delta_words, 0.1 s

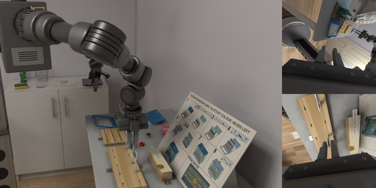R -26 500 932, 0 100 0, 97 0 25, 13. L -269 463 1575, 10 56 -82, 32 -80 -51, 24. Base. Camera 602, 0 30 95, 100 -1 0

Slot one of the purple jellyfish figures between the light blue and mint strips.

R right 0 tipaway 0 L right 0 B500500500
